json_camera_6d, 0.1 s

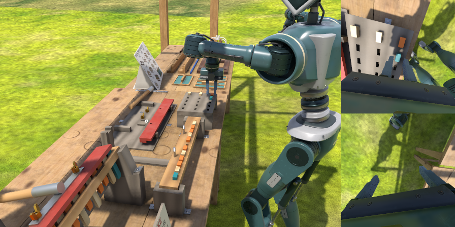R 636 -329 1678, 4 90 42, -99 9 -10, 110. L 208 -110 1564, 3 90 43, 97 7 -22, 26. Base. Camera 703, -3 -90 -43
{"right": {"position": [0.636, -0.329, 1.678], "rotation": [0.131, 0.416, -0.900, -0.991, 0.088, -0.104], "gripper": 0.110}, "left": {"position": [0.208, -0.110, 1.564], "rotation": [0.227, -0.427, 0.875, 0.974, 0.074, -0.216], "gripper": 0.026}, "base": [0.000, 0.000, 0.000]}

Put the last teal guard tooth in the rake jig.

{"right": {"position": [0.636, -0.329, 1.678], "rotation": [0.131, 0.416, -0.900, -0.991, 0.088, -0.104], "gripper": 0.110}, "left": {"position": [0.207, -0.102, 1.568], "rotation": [0.227, -0.427, 0.875, 0.973, 0.075, -0.216], "gripper": 0.026}, "base": [0.000, 0.000, 0.000]}
